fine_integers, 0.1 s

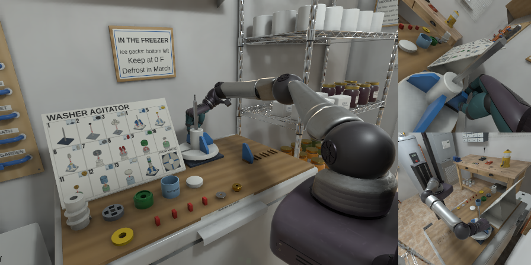R 703 -119 110, 15 24 -96, 19 95 26, 0, tips 16 37 124, 16 59 125, 7 45 63, -10 43 56, -22 41 51. Base. Camera -32 487 432, 71 -63 -33, -67 -74 -4
70350,-11921,10984,3212,29793,3850,0,1584,3726,12363,1642,5872,12495,679,4522,6306,-1043,4315,5560,-2196,4141,5084,0,0,0

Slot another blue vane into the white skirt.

70181,-12375,10504,3280,29705,3985,0,1818,5226,11785,1858,4374,11944,678,4523,6295,-1066,4349,5532,-2136,4075,5098,1,-2,0
